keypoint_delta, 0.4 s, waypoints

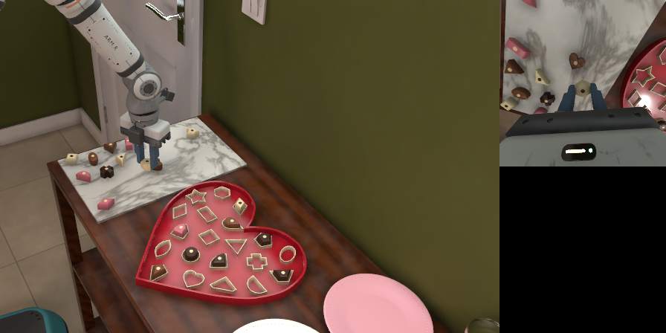R -190 810 1004, 1 100 0, 89 -1 -45, 29. Base. Camera 1657, 5 63 78, 100 -8 0

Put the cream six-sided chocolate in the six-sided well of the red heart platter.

R652500462501501477502500520 B500500500
